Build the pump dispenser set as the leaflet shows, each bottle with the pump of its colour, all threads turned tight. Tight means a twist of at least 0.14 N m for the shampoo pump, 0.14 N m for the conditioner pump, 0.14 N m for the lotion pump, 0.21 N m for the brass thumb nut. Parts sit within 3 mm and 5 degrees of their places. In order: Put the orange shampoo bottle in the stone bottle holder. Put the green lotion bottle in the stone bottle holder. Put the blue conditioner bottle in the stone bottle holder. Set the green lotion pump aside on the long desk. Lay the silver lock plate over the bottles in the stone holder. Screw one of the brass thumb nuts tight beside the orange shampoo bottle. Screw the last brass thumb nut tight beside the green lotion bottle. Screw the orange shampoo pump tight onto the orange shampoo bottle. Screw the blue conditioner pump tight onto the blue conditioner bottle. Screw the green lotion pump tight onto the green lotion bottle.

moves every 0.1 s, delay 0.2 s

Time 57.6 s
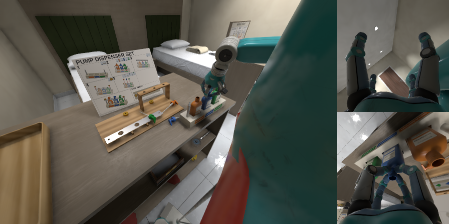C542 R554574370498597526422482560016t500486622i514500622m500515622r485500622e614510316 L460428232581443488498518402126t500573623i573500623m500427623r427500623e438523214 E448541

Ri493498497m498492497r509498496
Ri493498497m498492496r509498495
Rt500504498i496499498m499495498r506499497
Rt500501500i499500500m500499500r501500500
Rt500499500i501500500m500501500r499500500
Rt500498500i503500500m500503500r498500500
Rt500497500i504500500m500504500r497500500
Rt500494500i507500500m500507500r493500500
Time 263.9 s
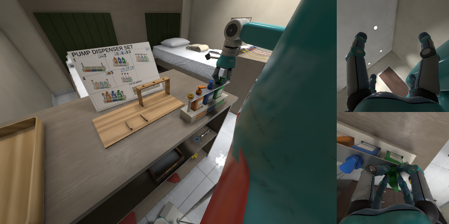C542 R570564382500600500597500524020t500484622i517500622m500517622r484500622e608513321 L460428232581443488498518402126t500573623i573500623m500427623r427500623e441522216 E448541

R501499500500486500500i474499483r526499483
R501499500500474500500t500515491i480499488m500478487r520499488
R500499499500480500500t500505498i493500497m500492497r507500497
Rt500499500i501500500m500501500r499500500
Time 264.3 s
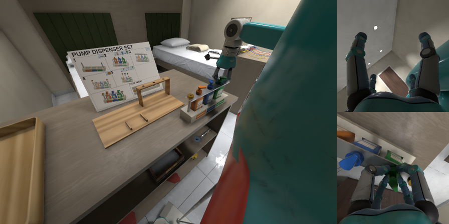C542 R570564382500600500592500538019t500484622i517500622m500517622r484500622e608512321 L460428232581443488498518402126t500573623i573500623m500427623r427500623e441522216 E448541

R500498500t500498500i502500500m500502500r498500500
Rt500497500i503500500m500503500r497500500
Rt500496500i504500500m500504500r497500500
Rt500492500i508500500m500508500r491500500
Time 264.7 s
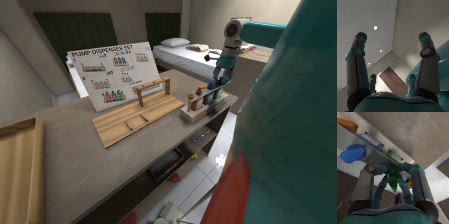C542 R570564382500600500587500549024t500481623i519500622m500519623r481500622e609510321 L460428232581443488498518402126t500573623i573500623m500427623r427500623e441522216 E448541

Rt500492501i507500501m500508501
Ri506500501r493500501
hold
Rt500499500
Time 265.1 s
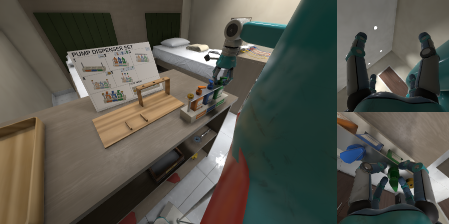C542 R570564382500600500587500549040t500473623i526500623m500526623r474500622e609510321 L460428232581443488498518402126t500573623i573500623m500427623r427500623e441522216 E448541

Rm500501500
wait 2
R500494499500494500500t500498500i502500500m500502500r498500500
R500488499500489500500t500497500i503500500m500503500r497500500
R501481500500492500500i503500500r497500500
R501475500t500497500i504500500m500503500r497500500
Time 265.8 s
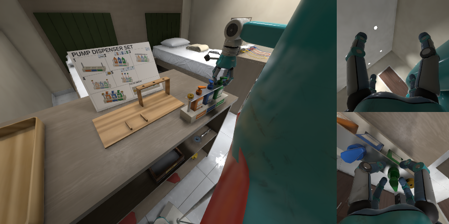C542 R570563382500600500586500552044t500471623i529500623m500529623r471500623e609510321 L460428232581443488498518402126t500573623i573500623m500427623r427500623e441522216 E448541

R501469499t500497500m500503500r497500500
R501463496502500501500t500497500i503500500m500504500r497500500
R506464484507500503500t500496500i504500500m500504500r496500500
R513468471512500505500
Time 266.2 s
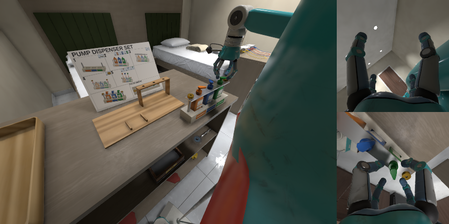C542 R570554382500600500582500558052t500467623i533500623m500532623r468500623e612506323 L460428232581443488498518402126t500573623i573500623m500427623r427500623e441522216 E448541

R517475461515500507500
R519479458517500508500
R517483462516500507500
R514486469513500505500
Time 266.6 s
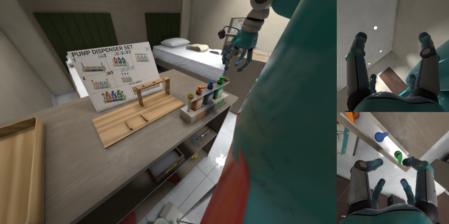C542 R575540372493598516582497558059t500464623i536500623m500536624r464500623e622505309 L460428232581443488497518402126t500573623i573500623m500427623r427500623e441522216 E448541

R508492482507500503500
R503497494
hold
hold
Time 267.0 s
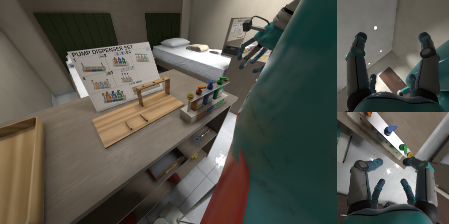C541 R580534360485593535582492556059t500463623i536500623m500536624r464500623e629508287 L460428232581443487497518402126t500573623i573500623m500427623r427500623e441522216 E448541

hold
hold
hold
hold
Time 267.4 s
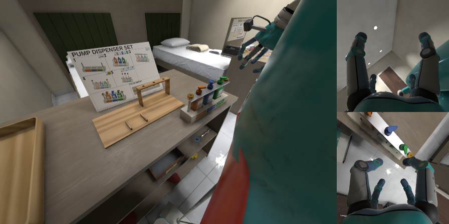C542 R580534359485593534582492556059t500463623i536500623m500536624r464500623e629508286 L460428232581443488498518402126t500573623i573500623m500427623r427500623e441522216 E448541

hold
hold
hold
hold
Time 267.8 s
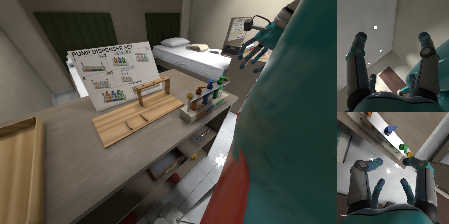C542 R580534359485593534582493556059t500463623i536500623m500536624r464500623e629508286 L460428232581443488498518402126t500573623i573500623m500427623r427500623e441522216 E448541

hold
hold
hold
hold
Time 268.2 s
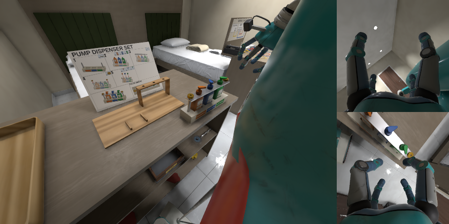C542 R580534359485593534582493556059t500463623i536500623m500536624r464500623e629508286 L460428232581443488498518402126t500573623i573500623m500427623r427500623e441522216 E448541

done
